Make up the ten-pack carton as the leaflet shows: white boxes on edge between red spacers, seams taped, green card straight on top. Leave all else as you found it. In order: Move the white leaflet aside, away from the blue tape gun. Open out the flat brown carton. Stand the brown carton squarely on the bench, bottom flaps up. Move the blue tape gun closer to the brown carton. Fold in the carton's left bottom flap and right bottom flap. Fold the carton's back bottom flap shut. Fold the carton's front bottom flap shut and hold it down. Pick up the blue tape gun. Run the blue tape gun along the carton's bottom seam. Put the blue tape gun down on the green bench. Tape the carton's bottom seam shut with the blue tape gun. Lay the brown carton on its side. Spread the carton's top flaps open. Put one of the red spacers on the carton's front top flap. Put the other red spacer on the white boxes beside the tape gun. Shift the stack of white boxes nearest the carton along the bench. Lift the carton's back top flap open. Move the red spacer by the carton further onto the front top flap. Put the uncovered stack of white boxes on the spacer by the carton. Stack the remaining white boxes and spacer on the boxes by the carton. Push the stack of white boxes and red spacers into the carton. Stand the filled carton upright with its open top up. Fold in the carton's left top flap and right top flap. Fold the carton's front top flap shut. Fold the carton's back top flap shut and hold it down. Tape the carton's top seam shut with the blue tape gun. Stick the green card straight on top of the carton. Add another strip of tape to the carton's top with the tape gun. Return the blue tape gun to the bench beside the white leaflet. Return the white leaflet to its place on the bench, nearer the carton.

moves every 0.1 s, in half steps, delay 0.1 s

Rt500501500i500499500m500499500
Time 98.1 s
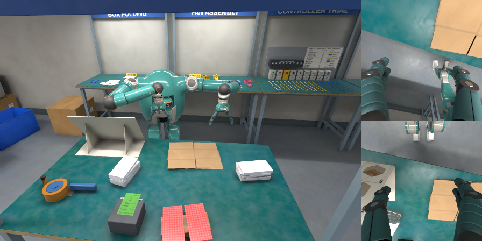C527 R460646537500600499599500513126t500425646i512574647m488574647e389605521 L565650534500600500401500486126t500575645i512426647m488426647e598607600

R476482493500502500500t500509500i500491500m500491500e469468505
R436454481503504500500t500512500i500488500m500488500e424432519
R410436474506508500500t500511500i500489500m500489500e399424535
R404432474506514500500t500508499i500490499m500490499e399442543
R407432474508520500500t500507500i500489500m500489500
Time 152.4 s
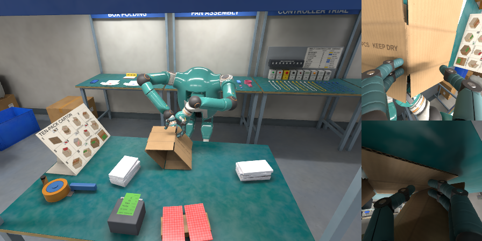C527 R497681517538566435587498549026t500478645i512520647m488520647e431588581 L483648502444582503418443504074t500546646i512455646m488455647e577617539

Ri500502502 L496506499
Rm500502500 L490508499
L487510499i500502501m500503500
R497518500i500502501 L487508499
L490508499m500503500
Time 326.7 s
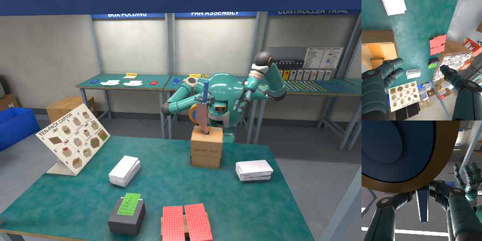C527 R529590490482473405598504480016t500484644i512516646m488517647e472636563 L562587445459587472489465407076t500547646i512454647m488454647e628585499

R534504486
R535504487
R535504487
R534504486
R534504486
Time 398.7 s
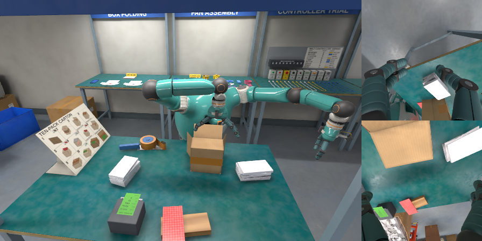C527 R538617445500600493596498471126t500400627i512600630m488600630e464565457 L662639435492599509443503418059t500539646i512462647m488462647e660591505

hold
hold
hold
hold
hold
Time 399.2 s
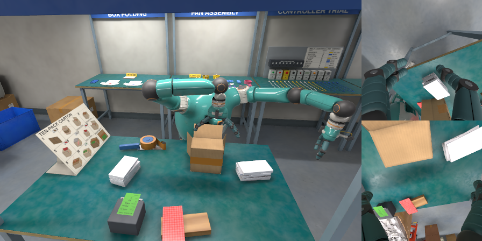C527 R538616445500600493596498471126t500400627i512600630m488600630e464565456 L662639436493599508443502418059t500539646i512462647m488462647e660591505

hold
R475524466500516500500
R450550432501534499500
R438560420503540497500
R440556422501540499500e462530504
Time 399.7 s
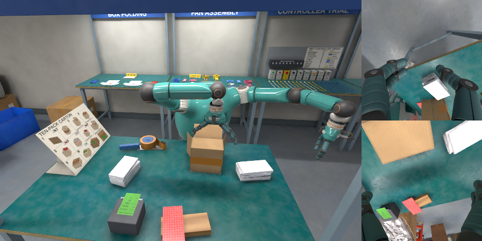C527 R532622437500600494591498460126t500400627i512600630m488600630e459569456 L662639435492599508443502418059t500539646i512462647m488462647e660591504

R440556422501540499500e472526503
R442554422501538499500e477526500
R441556423500538500500
R441558423500540500500
R440558422501540499500
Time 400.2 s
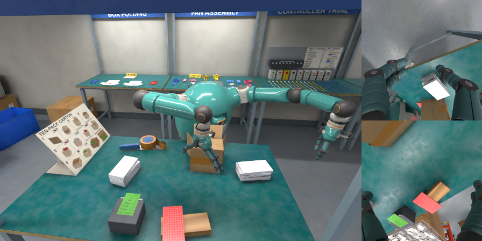C527 R516637415499600496570498429126t500400627i512600630m488600630e452577456 L662639435492599508443502418059t500539646i512462647m488462647e660591504

R441556420500538497500
R441556420499538499500
R441556423500540500500e514522483
R441556423501540499500e521524479
R442556422501538499500e528532475
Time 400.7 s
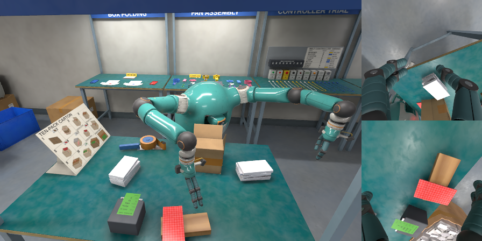C527 R498655391500600498534499406126t500400627i512600630m488600630e454586451 L662639435493599508443502418059t500539646i512462647m488462647e660591504

R441558423500538500500e533540473
R445552428499536499500e537546469
R465532456499522499500e524530482
hold
R501500499
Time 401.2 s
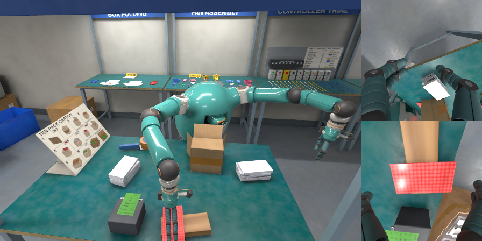C527 R485667375501600500507500400126t500400627i512600630m488600630e461595445 L662639435493599508443502418059t500539646i512462647m488462647e660591504

R501498499499500501500
hold
R501504501
R507524501
R511546500
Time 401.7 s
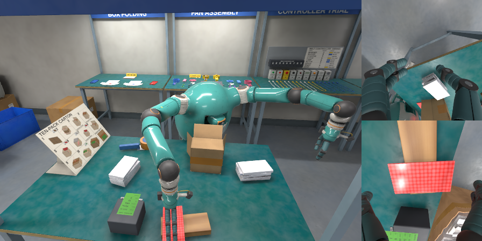C527 R486668375501600499506499400126t500400627i512600630m488600630e462596445 L662639435493599508443502418059t500539646i512462647m488462647e660591504

R508558500
R501554499
R500532500
hold
R500500500
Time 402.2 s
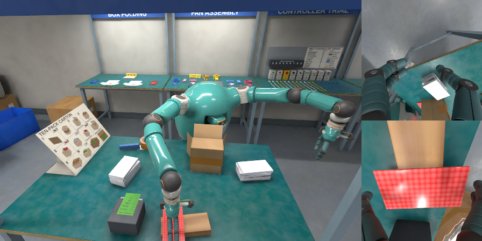C527 R487680375500600499507499400126t500400627i512600630m488600630e463601443 L662639435493599508443502418059t500539646i512462647m488462647e660592504

Rt500504504i500495503m500495503
Rt500512510i500487508m500487508
Rt500512510i500487508m500487508
Rt500513510i500488508m500488508
Rt500512508i500488508m500488508
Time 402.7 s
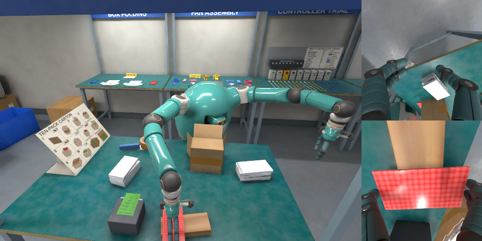C527 R487680375501600499507499400126t500410636i512588638m488588638e463601444 L662639435493599508443502418059t500539646i512462647m488462647e660591504

Rt500502501i500499500m500499500
Rt500504502i500497501m500498501
Rt500507503i500495501m500496501
Rt500509505i500493503m500494503
Rt500509505i500493504m500493503
Ri500493504
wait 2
R500482500
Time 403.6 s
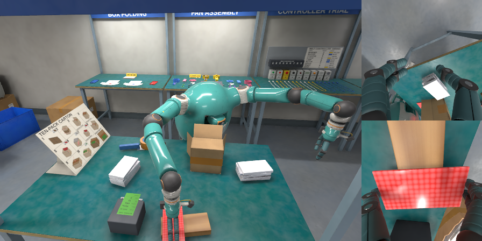C527 R487680375501600499507499400126t500411637i512588638m488587638e463601444 L662639435492599508443502418059t500539646i512462647m488462647e660591504

R500462500
R500452500
R500458500
R500474500
hold
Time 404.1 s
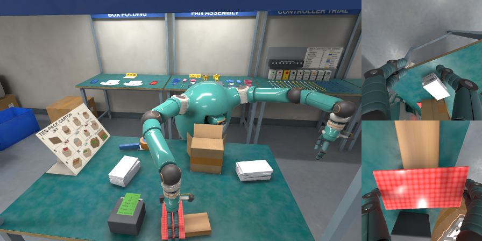C527 R487671375501600499507499400126t500411637i512588638m488587638e462597445 L662639435493599508443502418059t500539646i512462647m488462647e660591504

hold
hold
B498502499
B494507496
B488515491
B483522486
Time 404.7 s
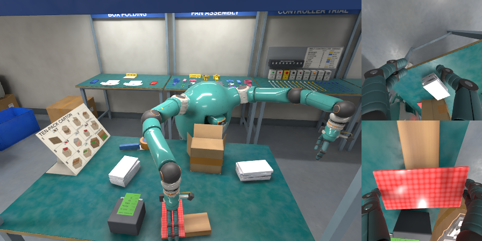C527 R487670376501600499506499400126t500411637i512588638m488587638e462596446 L662639436493599508443503418059t500539646i512462647m488462647e661591505

B479528483
B476531481
B475532481
B476531481
B479528483
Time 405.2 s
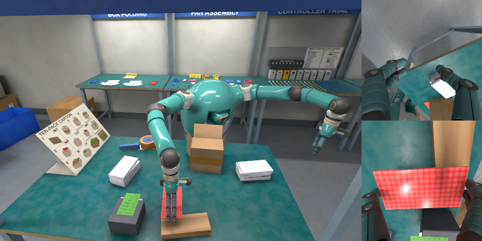C527 R486670396500600499500499400126t500411637i512588638m488587638e466596468 L664639445493599509437503422059t500539646i512462647m488462647e667591513

B483522486
B488516490
B494508495
hold
hold
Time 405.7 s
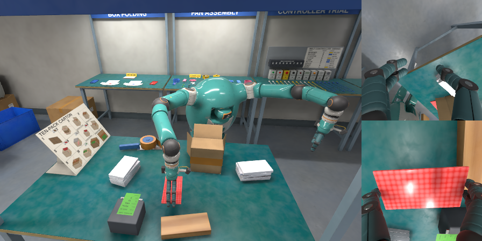C527 R486669411500600499495499400126t500411637i512588638m488587638e469596483 L667639451493599509434502425059t500539646i512462647m488462647e673591519

hold
hold
hold
hold
hold
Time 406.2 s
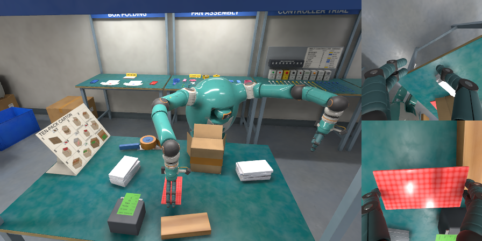C527 R486670410500600499495499400126t500411637i512588638m488587638e469596482 L666639450493599509434502425059t500539646i512462647m488462647e672591519

hold
L501500499499502499500
L500504494496504499500
L499508487493510496500
L499512482490516493500
Rt500507504i500492504m500493504 L497514477486522491500
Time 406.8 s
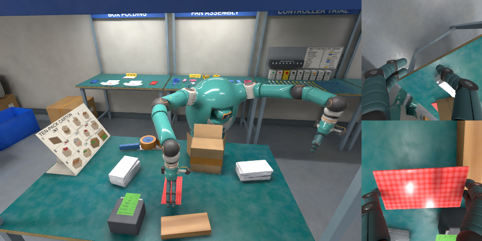C527 R486670410500600499495499400126t500411637i512588638m488587638e469596483 L666640449496600506431501428059t500539646i512462647m488462647e673592519

L497516469482526490500
L495516463479532487500
L489516458476540484500
L485514450472546483500
L479512448469552480500
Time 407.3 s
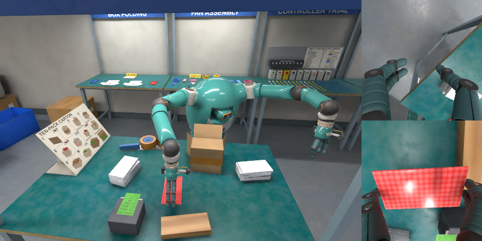C527 R486670410500600499495499400126t500411637i512587638m488587638e469596483 L665644439506599489413500450059t500539646i512462647m488462647e674594519

L469506443466558477500
L458500440462564473500
L444494440459570470500e510522504
L430490443458576466500e508528503
L416494440456580459500e500538494
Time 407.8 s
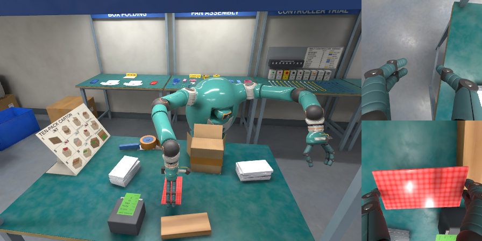C527 R486670410500600499495499400126t500411637i512587638m488587638e469596483 L655645422510587452401515505059t500539646i512462647m488462647e676598520

L407504440456578453500e492544489
L399514443455574452500e483550483
L394514450454568453500e479552481
L391512461452562460500e477554483
Rt500508505m500495503 L390506474452556469500e479554487
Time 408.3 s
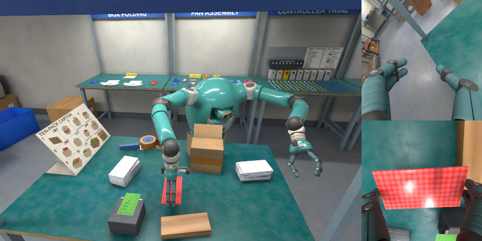C527 R486670410500600499495499400126t500411637i512587638m488587638e469596483 L629646405494558419442564550059t500539646i512462647m488462647e672610516

L383502487452554474500e476546487
L376506505452556477500e476542487
L370488522451562476500e477534489
L368458535444566471500e477514489
L375426547439568467500
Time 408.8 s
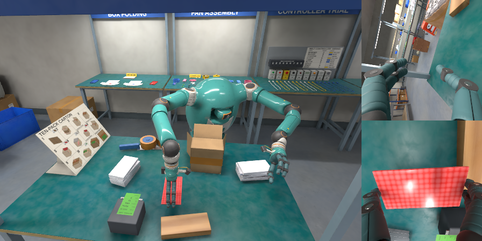C527 R486670410500600499495499400126t500411637i512587638m488587638e469596483 L594645403456525414489594533059t500539646i512462647m488462647e665622512

L381424564439570461500
L393442577439570459500
L409466587444568454500e482476487
L427492591449566452500e483476489
L444514592452566449500e480472489
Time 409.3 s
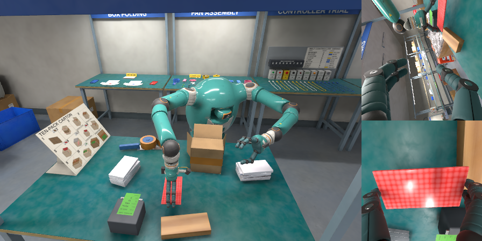C527 R486670410500600499495499400126t500411637i512587638m488587638e469596483 L561629422414510449528592472059t500539646i512462647m488462647e660616508

L464532586456562447500e480470489
L485544576462558445500e480470491
L508554565466554443500e480474491
L525554551469550440500e480472491
L541556538473544442500e483476491
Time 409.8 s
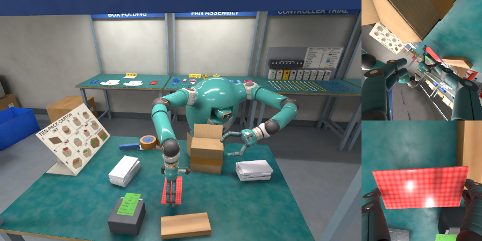C527 R486669410500600499495499400126t500411637i512587638m488587638e469596483 L553638445411546492534553422059t500539646i512462647m488462647e655608506

L552548527478540443500e483472494
L561538516482536445500e483474497
L565532509483530446500e480474494
L568526503486526449500e486480497
L565512498488522453500e486480497
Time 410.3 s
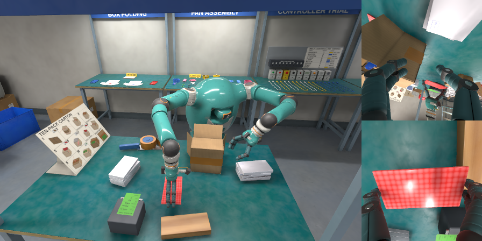C527 R486670410500600499495499400126t500411637i512587638m488587638e469596483 L571653453451587505519517403059t500539646i512462647m488462647e650600504

L562506495490516456500e486484497
L558500493492512460500e487482499
L554496492493510467500e490482499
L544494493495508472500e490486499
L537492495496506476500e493494499
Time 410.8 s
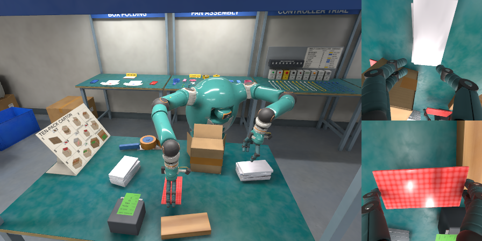C527 R486670410500600499495499400126t500411637i512587638m488587638e469596483 L586654451484599502510504401059t500539646i512462647m488462647e648597504

L527490496496506482500
L520496497499504487500
L511496497500502492500
L504500499500500497500
L500500500
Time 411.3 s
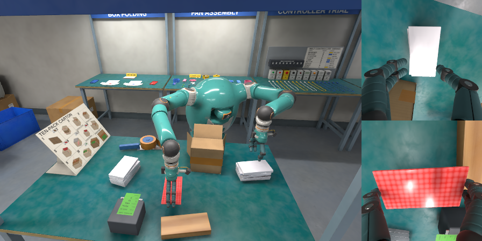C527 R486670410500600499495499400126t500411637i512587638m488587638e469596483 L594652450500600500506500400059t500539646i512462647m488462647e646595504

hold
Rt500508503i500491504
L500502500t500503500i500497500m500497500
L500526500t500512500i500489500m500488500
L500550500499500499500t500520500i500481500m500480500
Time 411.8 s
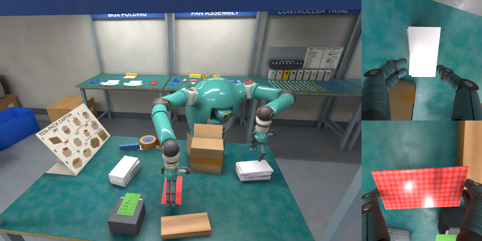C527 R486670410500600499495499400126t500411636i512587638m488587639e469596483 L594653450500600500506500400062t500540646i512461647m488461647e646595504

L499542501t500525500i500475500m500477500
Li500482500m500481500
Lt500512499i500487499m500487499
Rt500509505i500492504m500496502 Lt500507499
hold
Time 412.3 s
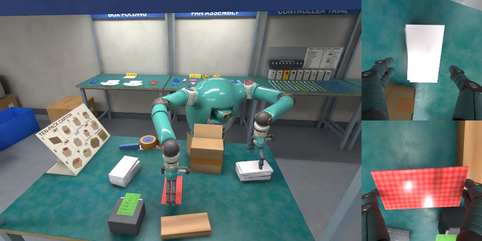C527 R486670410500600499495499400126t500411636i512586638m488587639e469596483 L594659450500600499506499400116t500567646i512434647m488434647e647598503

Li500499500
Lt500499500
L501502499t500499500
L503520494500498500500
L506542492500494500500
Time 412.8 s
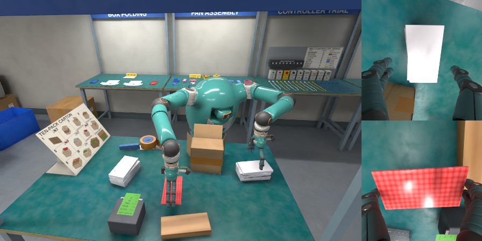C527 R486670410500600499495499400126t500411636i512587638m488587638e469596483 L594660450500600499506499400120t500569645i512432646m488432647e647598503

L504554493
L501556496
L500556500
L500554500
L500556500
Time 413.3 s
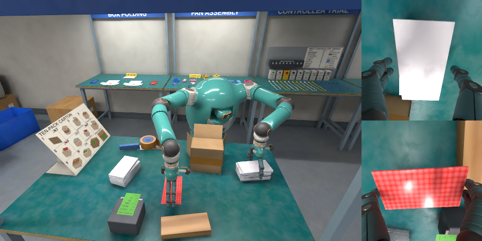C527 R486670410500600499495499400126t500411636i512587638m488587638e469596483 L595675449500600500509500400120t500569645i512432646m488432647e646606502

L500552500
L500532500
L500512500
hold
Rt500509505m500497501
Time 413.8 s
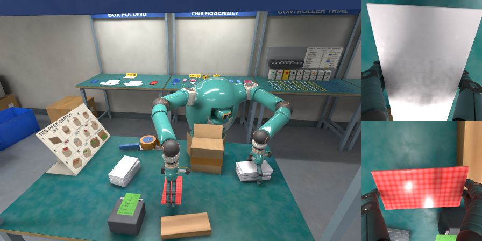C527 R486670410500600499495499400126t500411636i512587638m488587638e469596483 L595684449500600499509499400120t500569645i512432646m488432647e646611502

hold
L500504500
L500508500
L500510500
L500510500
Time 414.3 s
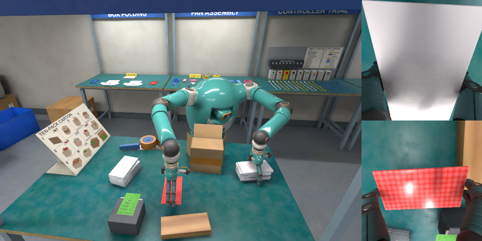C527 R486670410500600499495499400126t500411637i512587638m488588638e469596483 L595685449500600499509499400120t500569645i512432646m488432647e646612502

L500512500
L500500500
hold
hold
Lt500499500
hold
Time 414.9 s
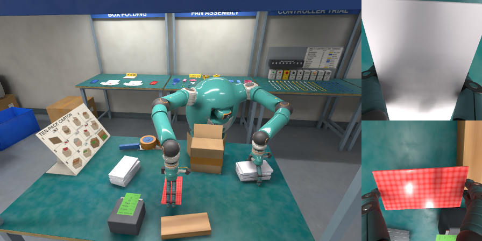C527 R486670410500600499495499400126t500411637i512587638m488588638e469596483 L595686449500600500509499400121t500570645i512432646m488431646e645612502

hold
Lm500501500
hold
Lm500505500
Lm500506500
Lm500506500
Lm500506500
Lm500506500
Lm500506500
Lt500499500i500501500m500502500
Lt500492502i500506502m500505502
Lt500491502i500507502m500506502
Lt500491502i500507502m500509502
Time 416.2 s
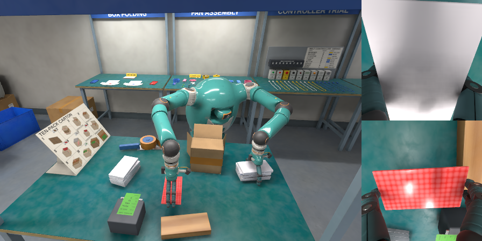C527 R486670410500600499495499400126t500411637i512587638m488588638e469596483 L595686449500600500509500400113t500567646i512433647m488440646e645612502

Lt500497500i500503500
hold
hold
L501500499t500498500i500502500m500510500
Lt500496500i500503500m500511500
Lt500495501i500504501m500511501
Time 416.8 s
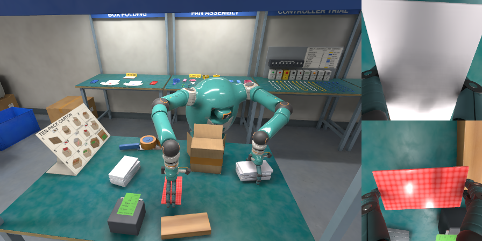C527 R486670410500600499495499400126t500411637i512587638m488588638e469596483 L595685449500600500508500400103t500561646i512438647m488443647e645612502

L500498497t500493500i500506500m500510500
Lt500493500i500507500m500511500
Lt500493500i500507500m500510500
L500500500t500491500i500507500m500511500
Lt500490500i500507500m500512500
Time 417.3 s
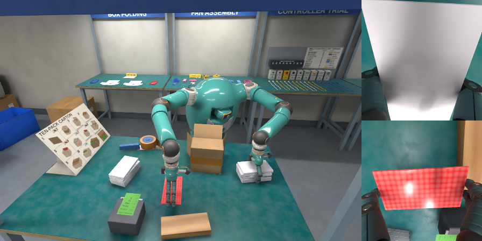C527 R486670410500600499495499400126t500411637i512587638m488588638e469596483 L595685449501600500509500400089t500554646i512446647m488451647e645612502

Lt500488500i500508500m500513499
Lt500487499i500507500m500516499
Rt500509505i500492504m500496502 Lt500485499i500507500m500518499
Lt500484499i500508500m500519499
L500496500t500483499i500509500m500520498
L500472500
L499440504
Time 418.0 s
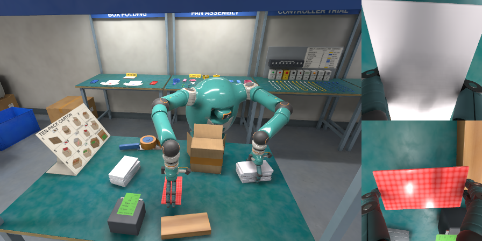C527 R486670410500600499495499400126t500412637i512587638m488588638e469596483 L595685449501600500509500400082t500551646i512452647m488453647e645612502

L493416521
L487404541500502500500
L481410561500504500500
L473422572500506500500
L468422573501506499500
